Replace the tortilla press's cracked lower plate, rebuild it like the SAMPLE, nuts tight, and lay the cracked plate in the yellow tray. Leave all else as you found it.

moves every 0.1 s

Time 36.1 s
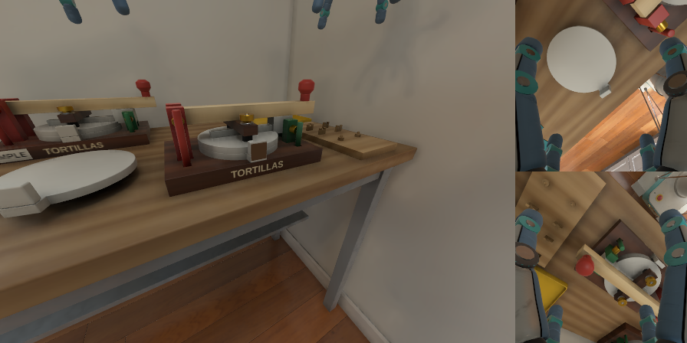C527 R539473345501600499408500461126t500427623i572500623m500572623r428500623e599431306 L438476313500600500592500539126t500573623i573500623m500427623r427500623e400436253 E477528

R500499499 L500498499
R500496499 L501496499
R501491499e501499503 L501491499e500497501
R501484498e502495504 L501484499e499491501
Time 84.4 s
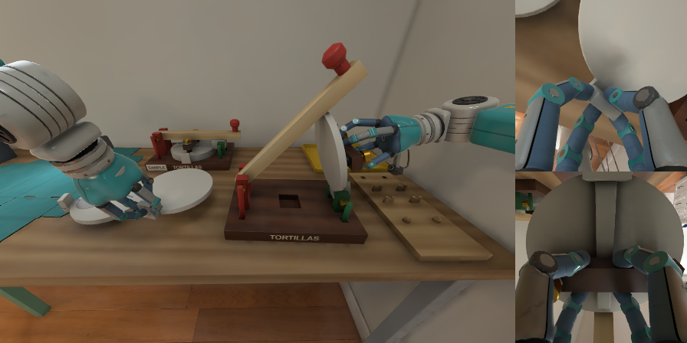C531 R544536332404528504477432430036t500477623i524500622m500526622r474500623e598510258 L441558313508595531523468592006t500512622i518500622m500493622r480500622e375469292 E514531

Rt499526486i468499480m495464476r538499473 L494484495502516500500
Rt499526486i468499480m495464476r538499474 L494484495502518499500
Rt499526486i468499480m495464476r537499474 L495482496501519499500
Rt499526486i468499480m495464476r537499474 L496482497501519500500
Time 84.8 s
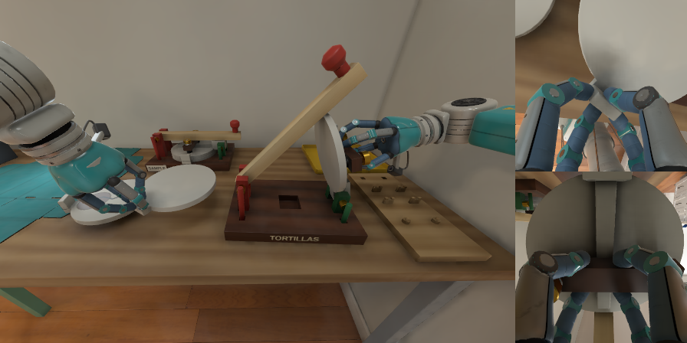C531 R544537332404528504477432430036t500477623i524500622m500526622r474500623e597510258 L439552312516595528547468582006t500512622i518500622m500493622r480500622e371462287 E514531

Rt499526486i468499480m495464476r537499474 L498483497501519499500
Rt499526486i468499480m495464476r538499474 L499483497501519499500
Rt499526486i468499480m495464476r538499474 L500483498501519500500i456501454r545501454
Rt499526486i468499480m495464476r537499474 L502483499501519499500
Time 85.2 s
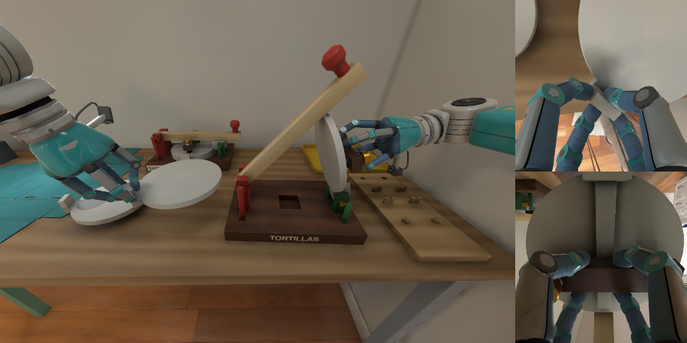C531 R544537332404528504477432430036t500477623i524500622m500526622r474500623e597510258 L439545311523595522569468565006t500512622i518500622m500493622r480500622e368456282 E514531

Rt499526486i468499480m495464476r537499474 L504483499501518499500
Rt499526486i468499480m495464476r537499474 L507483498501518499500
Rt499526486i468499480m495464476r538499474 L510483497501519500500
Rt499526486i468499480m495464476r537499474 L514484496501519500500
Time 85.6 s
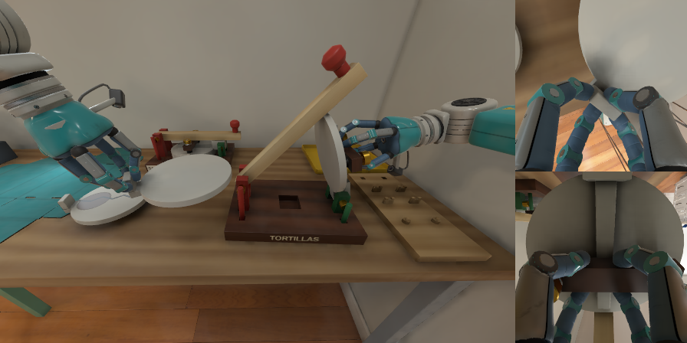C531 R544537332404528504477432430036t500477623i524500622m500526622r474500623e597510258 L442540310528595516582468547006t500512622i518500622m500493622r480500622e368453281 E514531

Rt499526486i468499480m495464476r537499474 L519485494501519499500i456501454r545501454e511493509
Rt499526486i468499480m495464476r537499474 L529487489501518499500i456501454r545501454
Ri468499480m495464476r537499474 L539489484500517499500i456501454r545501454
Rt499526486i468499480m495464476r537499474 L545493480500513499500i456501454r545501454
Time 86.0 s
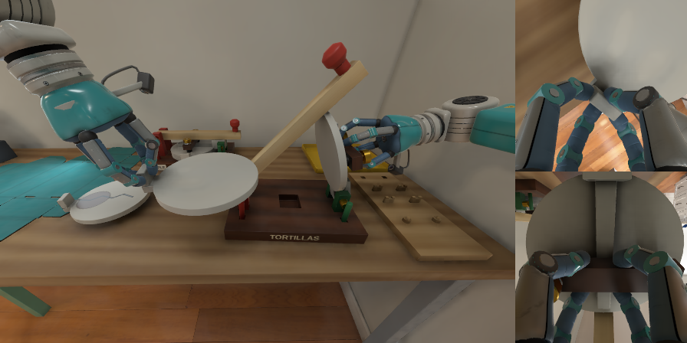C531 R544536332404528504477432430036t500477623i524500622m500526622r474500623e598510258 L453534307530595508592469522006t500512622i518500622m500493622r480500622e376450289 E514531

Rt499526486i468499480m495464476r538499474 L546499478500508500500i456501454m500541446r545501454
Rt499526486i468499480m495464476r538499474 L545506476500501500500i456501454r545501454e546509534
Rt499526485i468499480m495464476r537499474 L544512475500495499500i456501454r545502454e550514532
Rt499526485i468499480m495464476r537499474 L540516475500489499500i456502454r545502454
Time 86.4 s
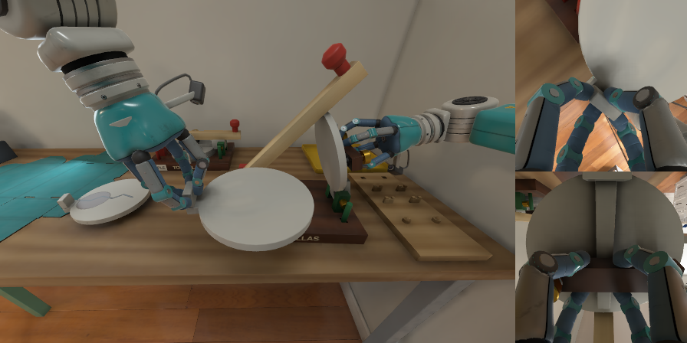C531 R544536332404528504477432430036t500477623i524500622m500526622r474500623e597510258 L476537296530595505594470516006t500512622i518500622m500493622r480500622e396454304 E514531

Rt499526486i468499480m495464476r538499474 L535518476500484499500t500464465i456502454r545502454
Rt499526486i468499480m495464476r537499474 L530518479500482499500i456502454r545502454
Rt499526486i468499480m495464476r537499474 L525515484500481499500i456502454r545502454e539528511
Rt499526486i468499480m495464476r537499474 L520513490500481500500i456502454r545502454e533523506
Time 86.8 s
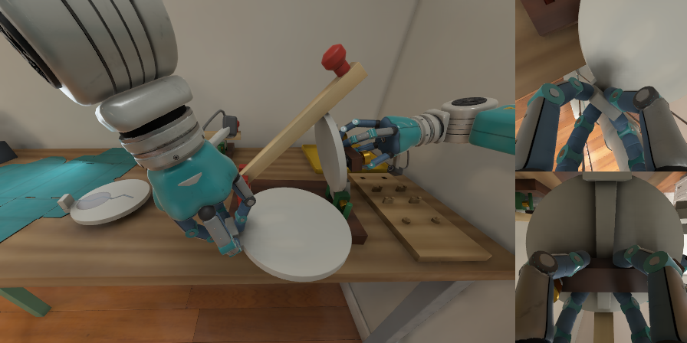C531 R544536332404528504477432430036t500477623i524500622m500526622r474500623e597510258 L489545289528595511588470536006t500512622i518500622m500493622r480500622e416468312 E514531

Rt499526486i468499480m495464476r537499474 L517511494500481499500i456502454r545502454
Rt499526486i468499480m495464476r537499474 L515509497501481499500i456502454r545502454
Ri468499480m495464476r537499474 L514507500501481499500i456502454r545502454
Ri468499480m495464476r537499474 L514506503500481499500i456502454r545502454
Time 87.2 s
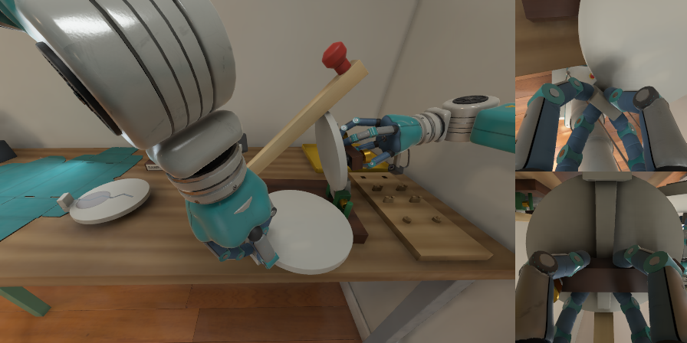C531 R544536332404528504477432430036t500477623i524500622m500526622r474500622e598510258 L497550287523595519574470560006t500512622i518500622m500493622r480500622e427477313 E514531

Rt499526485i468499480m495464476r537499474 L513505506501481499500i456502454r545502454e518512498
Rt499526485i468499480m495464476r537499474 L513504508501481500500i456502454r545502454e519508498
Rt499526485i468499480m495464476r537499474 L514503510501481500500i456502454r545502454
Rt499526485i468499480m495464476r537499474 L514503512501481499500i456502454r545502454
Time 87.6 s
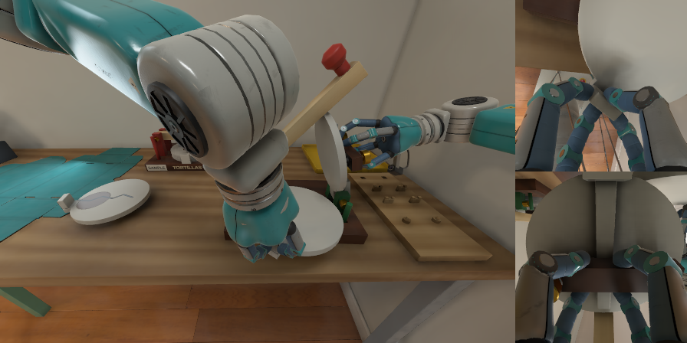C531 R544536332404528504477432430036t500477623i524500622m500526622r474500622e597510258 L503554292516596525551471581006t500512622i518500622m500493622r480500622e435482312 E514531

Rt499526486i468499480m495464476r537499474 L514503513501482499500i456502454r545502454
Rt499526486i468498480m495464476r537499474 L515502514501482499500i456502454r545502454
Rt499526486i468498481m495464477r537499475 L516502516501481499500i456502455r545502454
Rt499526486i468498481m495464477r537499475 L517502520501481500500i456502455r545502454
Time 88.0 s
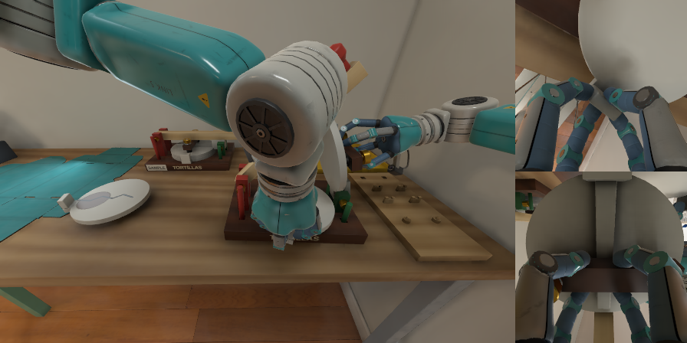C531 R544536332404528504477432430036t500477623i524500622m500526622r474500623e597510258 L510556299508596528525470592006t500512622i518500622m500493622r480500622e441487310 E514531

Rt499526485i468498480m495464476r537499474 L517502523501483500500i456502455r545502454
Rt499526485i468498480m495464476r537499474 L515500523502486499500i456502455r545502454
Rt499526486i468498481m495464477r537499475 L510500519502489499500i456502455m500541447r545502454
Rt499526486i468498481m495464477r537499475 L506499511501494500500i456502455r545502454
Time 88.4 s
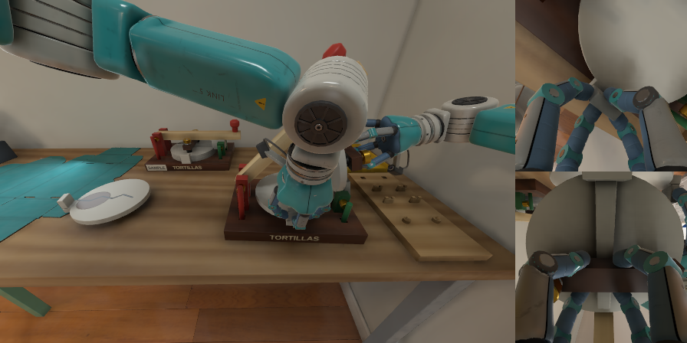C531 R544536332404528504477432430036t500477623i524500622m500526622r474500622e597510258 L516557308502596530506470595006t500512622i518500622m500493622r480500622e447489308 E514531

Rt499526486i468498481m495464477r537499475 L502498503501498500500i456502455r545502454
Rt499526486i468498481m495464477r537499475 Li456502455r545502454
Rt499526486i468498481m495464477r537499475 L499497498i456502455r545502454
Rt499526486i468498481m495464477r537499475 Li456502455r545502454
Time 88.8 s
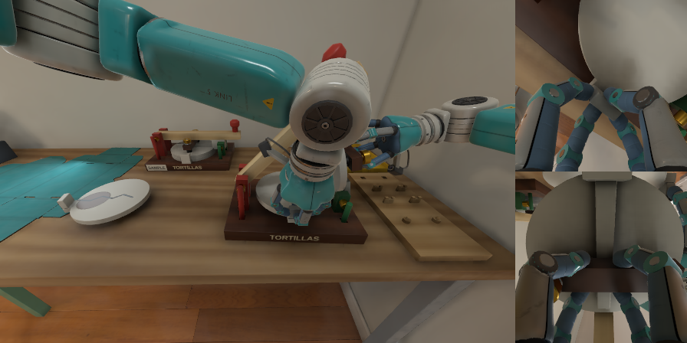C531 R544536332404528504477432430036t500477623i524500622m500526622r474500623e598510258 L517558310501596529502471596006t500512622i518500622m500493622r480500622e448489308 E514531

Rt499526486i468498481m495464477r537499475 L499495499499500499500t500464464i456502454r545502453
Rt499526486i468498481m495464477r537499475 L499493499496500497500i456502454r545502453
Rt499526486i468498481m495464477r537499475 L499493499494500495500i456502454r545502453e490498503
Rt499526486i468498481m495464477r537499475 L499494500494500495500i456502454r545502453e488499503
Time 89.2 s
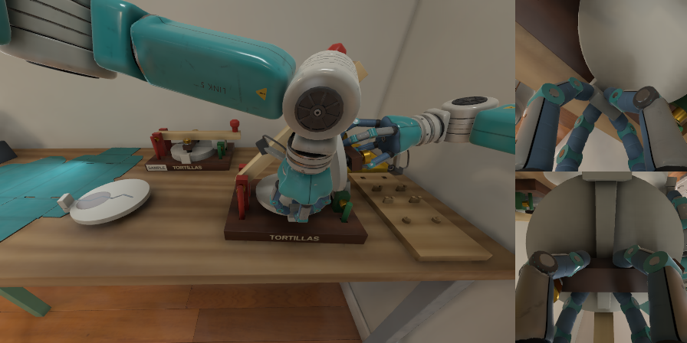C531 R544536332404528504477432430036t500477623i524500622m500526622r474500623e598510258 L517557310504597525501475597006t500512622i518500622m500493622r480500622e444488309 E514531

Rt499526486i468498481m495464477r537499475 L500497500496500496500i456502454r545502453e493502501
Rt499526486i468498481m495464477r537499475 L500500499498500498500i456502454r545502453
Rt499526486i468498481m495464477r537499475 L499501500i456502454r545502453
Rt499526486i468498481m495464477r537498475 L499502500i456502454r545502453
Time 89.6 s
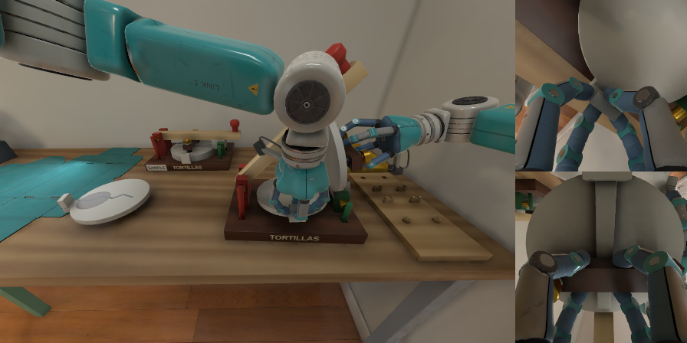C531 R544536332404528504477432430036t500477623i524500622m500526622r474500623e598510258 L517557310509598518500482598006t500512622i518500622m500493622r480500622e442489309 E514531

Rt499526486i468498481m495464477r537498475 L498501501i456502454r545502453
Rt499526486i468498481m495464477r537498475 L497499502i456502454r545502453
Rt499526486i468498481m495464477r537498475 L496497503i456502454r545502453
Rt499526486i468498481m495464477r537498475 L496497503i456502454r545502453
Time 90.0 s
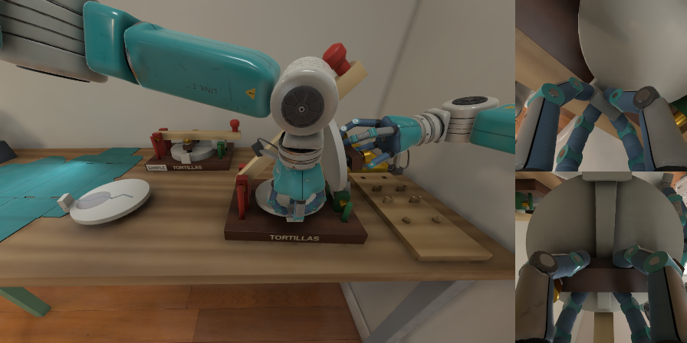C531 R544536332404528504477432430036t500477623i524500622m500526622r474500623e598510258 L516558312509598518500482598006t500512622i518500622m500493622r480500622e441490309 E514531

Rt499526486i468498481m495464477r537498475 L496498501501500501500i456502454r545502453
Rt499526486i468498481m495464477r537498475 L496500500502500502500i456502454r545502453
Rt499526486i468498481m495464477r537498475 L499503499504500503500i456502455r545502454
Rt499526486i468498481m495464477r537498475 L502506497506500504500t500464464i456502454r545502453
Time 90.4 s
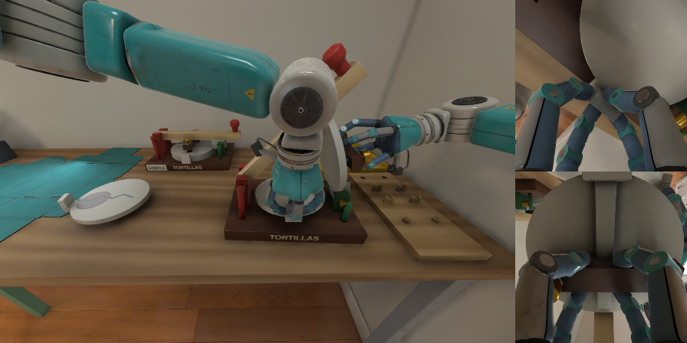C531 R544536332404528504477432430036t500477623i524500622m500526622r474500623e597510259 L515558312508598518501482598006t500512622i518500622m500493622r480500622e442490309 E514531

Rt499526486i468498481m495464477r537498475 L503508497507499505500i456503454r545502453
Rt499526486i468498481m495464477r537498475 L502509497507499505500i456503455m500541448r545502454
Rt499526486i468498481m495464477r537498475 L501509497506500503500i456503454r545502453
Rt499526486i468498481m495464477r537498475 L500508497505500501500i456503455r545502454
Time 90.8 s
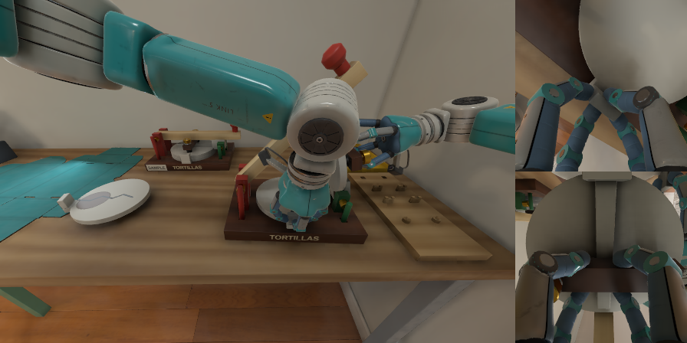C531 R544536332404528504477432430036t500477623i524500622m500526622r474500623e597510258 L517562310501597526503474597006t500512622i518500622m500493622r480500622e448492307 E514531

Rt499526486i468498481m495464477r537498475 L500505498i456503455r545503454
Rt499526486i468498481m495464477r537498475 Li456503454r545503453
Rt499526486i468498481m495464477r537498475 Li456503454r545503453
Rt499526486i468498481m495464477r537498475 Li456503454r545503453
Rt499526486i468498481m495464477r537498475 L499498499500500500500t500467471i459503463m500539457r542503462
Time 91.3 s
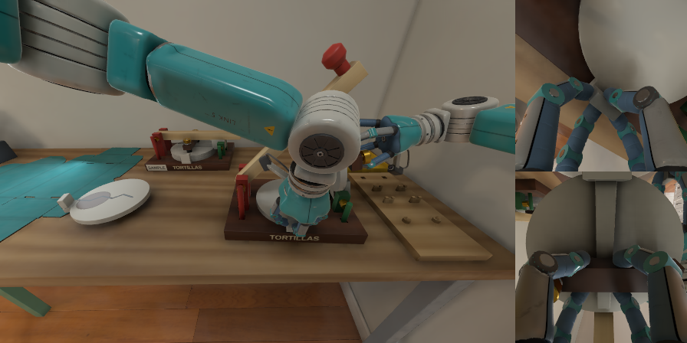C531 R544536332404528504477432430036t500477623i524500622m500526622r474500623e598510258 L517565310501596528503472596006t500512622i518500622m500493622r480500622e448493307 E514531

Rt499526486i468498481m495464477r537498475 Lt500484491i479502489m500521486r522502489
Rt499526486i468498481m495464477r537498475 Lt500501500i500500501m500499500r500500501
Rt499526486i468498481m495464477r537498475 L500498498t500502500i501500500m500498500r499500500
Rt499526486i468498481m495464477r537498475 Lt500503499i502500499m500497499r498500499
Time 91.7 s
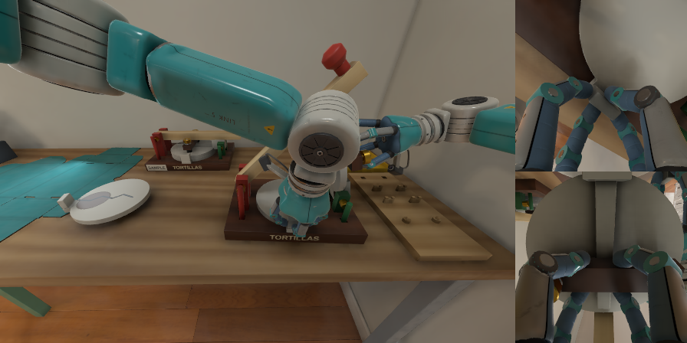C531 R544536332404528504477432430036t500477623i524500622m500526622r474500623e598510258 L517565310501596528502472596011t500514623i520500623m500490623r478500623e448493307 E514531

Rt499526486i468498481m495464477r537498475 Lt500503499i503500499m500497499r497500499
Rt499526486i468498481m495464477r537498475 Lt500512500i511500500m500482500r489500500
Rt499526486i468498481m495464477r537498475 Lt500520501i520500501m500475501r480500501
Rt499526486i468498481m495464477r537498475 Lt500525501i525500501m500470501r475500501
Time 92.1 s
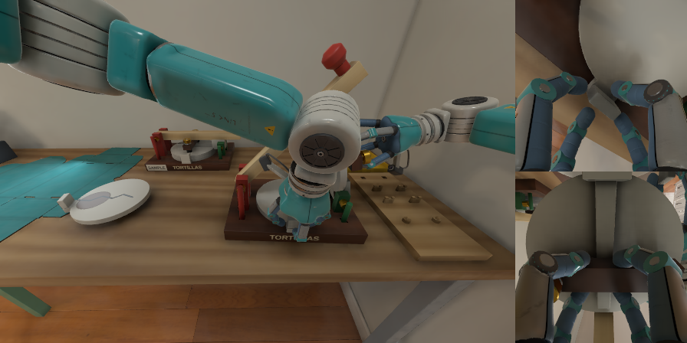C531 R544536332404528504477432430036t500477623i524500622m500526622r474500623e598510258 L517565310501596528503472596026t500522622i526500622m500482622r472500622e449493307 E514531

Rt499526486i468498481m495464477r537498475 Lt500521500i520500500m500476500r480500500
Rt499526486i468498481m494464477r537498475 Li510500500r490500500
Rt499526486i468498481m494464477r537498475 Li503500500r499500500
Rt499526486i468498481m494464477r537498475 Lt500502500r502500500
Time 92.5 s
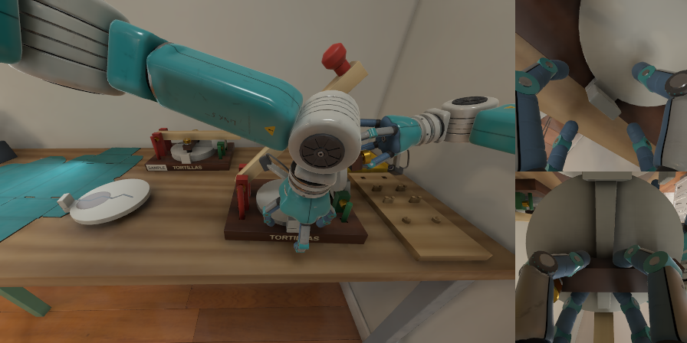C531 R544536332404528504477432430036t500477623i524500622m500526622r474500623e598510258 L517565310501596528503472596078t500546623i547500623m500455623r451500623e449493307 E514531

Rt499526486i468498481m494464477r537498475
Rt499526486i468498481m494464477r537498475
Rt499526486i468498481m494464477r537498475
Rt499526486i468498481m494464477r537498474
Rt499526486i468498481m494464477r537498474
Rt499526486i468498481m494464477r537498474 L499497499
Rt499526486i468498481m494464477r537498474 L499489498
Rt499526486i468498481m494464477r537498474 L498478496501500499500
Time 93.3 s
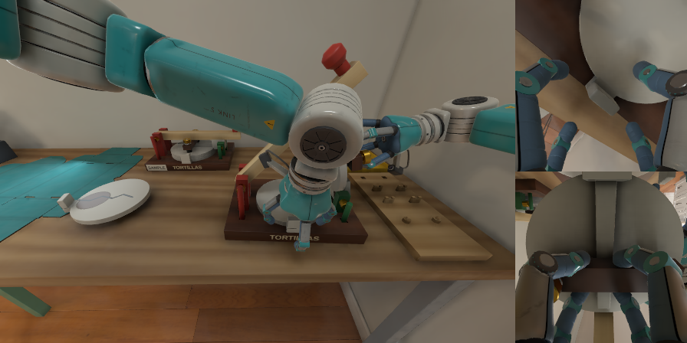C531 R544536332404528504477432430036t500477623i524500622m500526622r474500622e598510258 L517562310501596529503471596079t500547623i547500623m500454623r453500623e448492307 E514531

Rt499526486i468498481m494464477r537498474 L494467495502503496500
Rt499526485i468498480m494464477r537498474 L489459495503506492500
Rt499526485i468498480m494464477r537498474 L484460497504508489500e465475511
Rt499526486i468498481m494464477r537498474 L483466498505510488500e461480508
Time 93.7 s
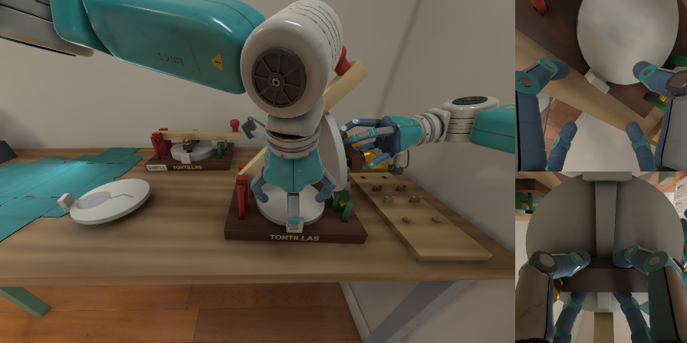C531 R544536332404528504477432430036t500477623i524500622m500526622r474500622e598510258 L512546309516593533508465593079t500547623i547500623m500454623r453500623e438483311 E514531

Rt499526486i468498481m494464477r537498474 L484471500505511487500e457488504
Rt499526486i468498481m494464477r537498474 L485473502504511486500e454489501
Rt499526486i468498481m494464478r537498475 L486475504503511486500
Rt499526486i468498481m494464478r537498475 L488476506503511487500
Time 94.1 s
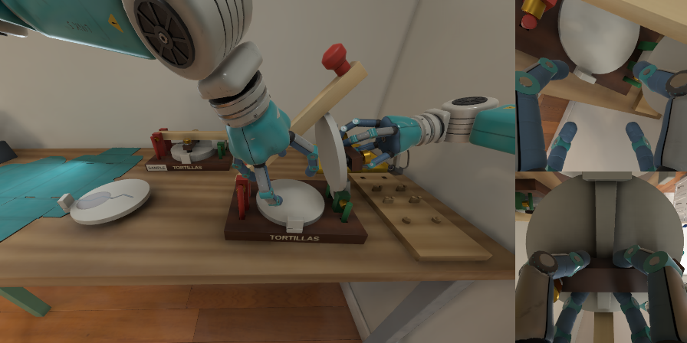C531 R544536332404528504477432430036t500477623i524500622m500526623r474500623e598510258 L507536310538586534515458590079t500547623i547500623m500454623r453500623e419478312 E514531

Rt499526486i468498481m494464477r537498474 L489477509503512487500
Rt499526486i468498481m494464477r537498474 L491478511502513487500
Rt499526486i469498481m494464477r537498474 L494479515501514489500
Rt499526486i469498481m494464478r537498475 L498480518501515490500
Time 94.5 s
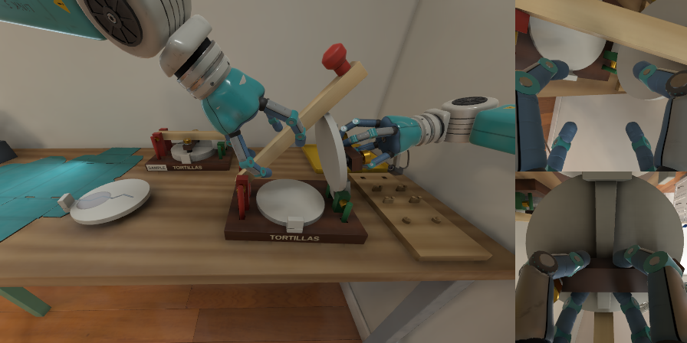C531 R544536332404528504477432430036t500477623i524500622m500526622r474500622e598510258 L504526317561575525526451584079t500547623i547500623m500454623r453500623e402473308 E514531

Rt499526486i469498481m494464478r537498475 L501482522500516492500
Rt499526486i469498481m494464477r537498474 L503484524500516494500
Rt499526486i469498481m494464477r537498474 L506484527500516495500
Rt499526486i469498481m494464477r537498474 L508486528500516496500
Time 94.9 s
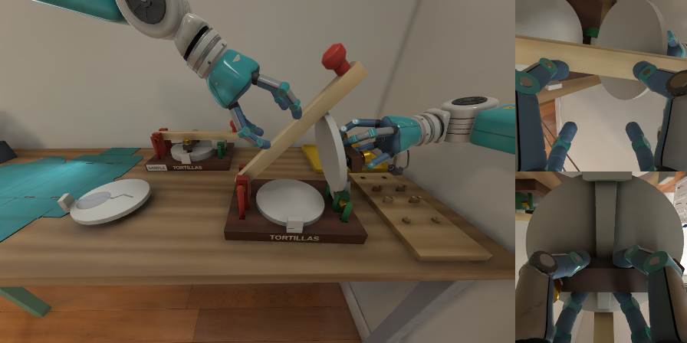C531 R544536332404528504477432430036t500477623i524500622m500526622r474500622e597510258 L506519328571570508541449576079t500547623i547500623m500454623r453500623e399466307 E514531

Rt499526486i469498481m494464478r537498475 L508489524501514498500
Rt499526486i469498481m494464478r537498475 L507493516501511499500
Rt499526486i469498481m494464477r537498474 L504495508500507499500
Rt499526486i469498481m494464477r537498474
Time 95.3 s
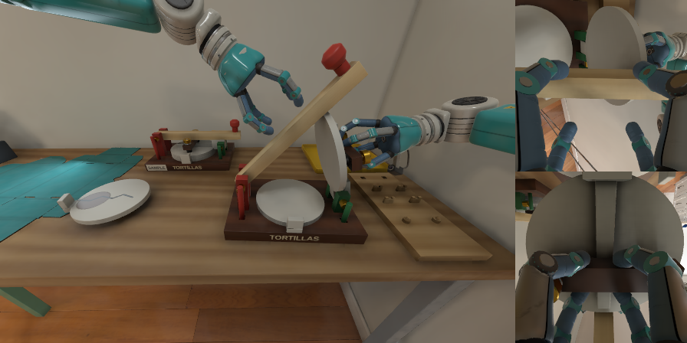C531 R544536332404528504477432430036t500477623i524500622m500526622r474500622e597510258 L509517334573568498550449570079t500547623i547500623m500454623r453500623e403470309 E514531

Rt499526486i469498481m494464478r537498475
Rt499526486i469498481m494464478r537498475 L500498498
Rt499525486i469498482m494465478r537498475 Lt500498500i499500500m500502500r502500500
Rt499524487i471498483m494467480r535498477 L504504498t500495500i495500500m500505500r505500500
Rt499523488i472498484m494468481r534498478 L511511498t500495500
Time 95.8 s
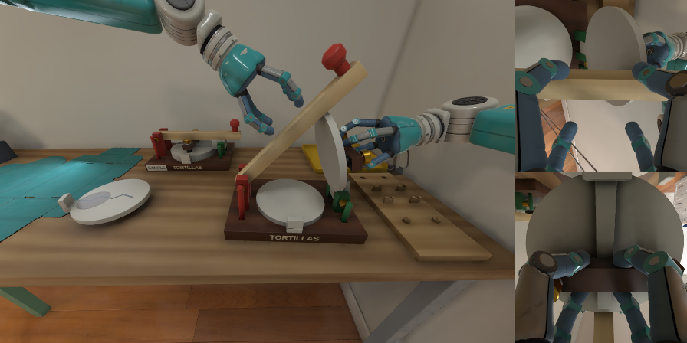C531 R544536332404528504477432430036t500477623i524500622m500526622r474500623e598510258 L510517334573568498550448569076t500545623i546500623m500455623r454500623e404471309 E514531

Rt499523489i473498485m494469482r534498479 L514515498t500495500i495500500m500505500r505500500
Rt499522489i474498486m494469483r533498480 L514513498t500495500i495500500m500505500r505500500
Rt499522489i474498486m494470483r533498480 L509508498t500495500i495500500m500505500r505500500
Rt499522489i474498486m494470483r532498480 L503502498t500495500i495500500m500505500r505500500
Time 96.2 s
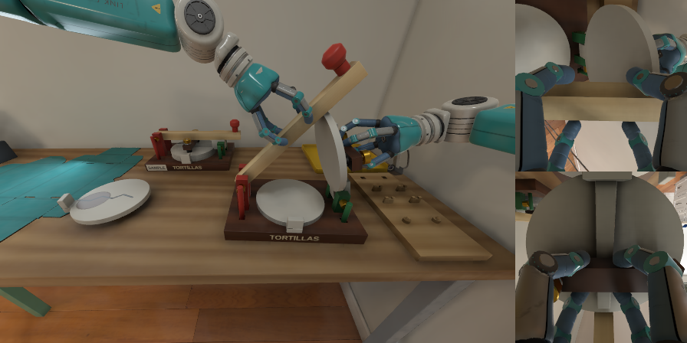C531 R544536332404528504477432430036t500476623i524500622m500526623r474500623e597510258 L515523334573568498550449570064t500539623i540500623m500461623r460500623e409474310 E514531

Rt499522489i475498486m493470483r532498480 L500499498t500495500i495500500m500505500r505500500
Rt499522489i475498486m493470483r532498480 Lt500495500i495500500m500505500r505500500
Rt499522490i475497487m493470484r532498481 Lt500495500i495500500m500505500r505500500
Rt499521490i475497487m493471484r532498481 Lt500495500i494500500m500505500r505500500
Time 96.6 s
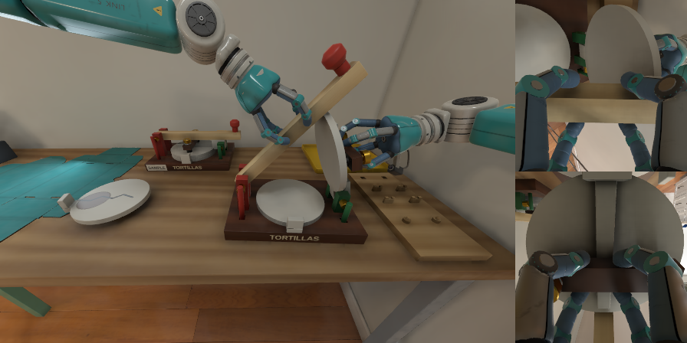C531 R544536332404528504477432430036t500476623i524500622m500526623r474500623e598510258 L515524334573568498550448570053t500533623i535500623m500466623r465500623e409474310 E514531

Rt499521490i475497487m493471484r532498481 Lt500495500i494500500m500504500r505500500
Rt499522489i475497487m493471484r532498481 Lt500495500i494500500m500504500r505500500
Rt499522489i475497487m493471484r532498481 Lt500495500i494500500m500504500r505500500
Rt499522489i475497487m493471484r532498481 Lt500495500i494500500m500504500r505500500
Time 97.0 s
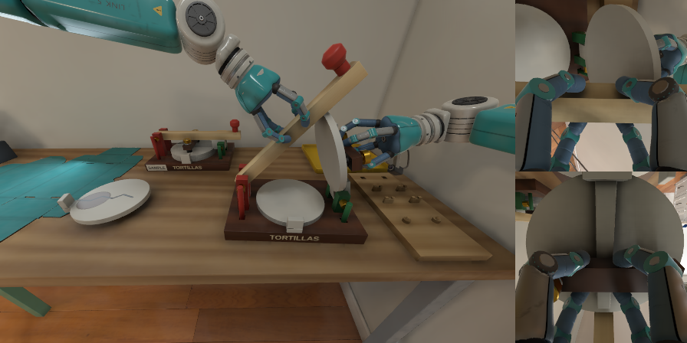C531 R544536332404528504477432430036t500476623i524500622m500526623r474500623e598510258 L515524334573568498550448570043t500527623i528500623m500471623r471500623e409474310 E514531

Rt499521489i475497487m493471484r532498481 Lt500501500i494500500m500504500r501500500
Rt499521489i475497487m493471484r532498481 Lt500494498i491500497m500508498r509500497
Rt499522489i475497487m493471484r532498481 Lt500486494i480500491m500520492r522500491
Rt499521490i475497487m493471484r532498481 Lt500478489i470500483m500530484r532500483
Rt499521490i475497487m493471484r532498481 Lt500478489i469500482m500530483r532500483
Rt499521489i475497487m493471484r532498481 L499498499500500499500i470500483m500529484
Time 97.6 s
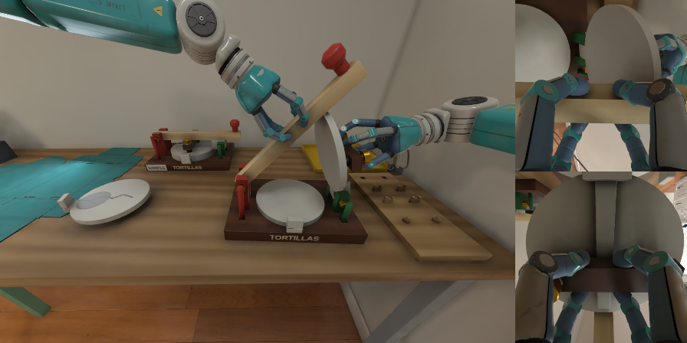C531 R544536332404528504477432430036t500476623i524500622m500526623r474500623e597510258 L515524334573568498550448569036t500524622i524500623m500474622r474500623e409474310 E514531

Rt499521489i475497487m493471484r532497481 L496496499500500497500t500480490
Rt499521489i475497487m493471484r532497481 L492492499500500493500r530500483
Rt499521490i475497487m493471484r532497481 L486489498500500489500
Rt499521490i475497487m493471484r532497481 L482487499500500486500
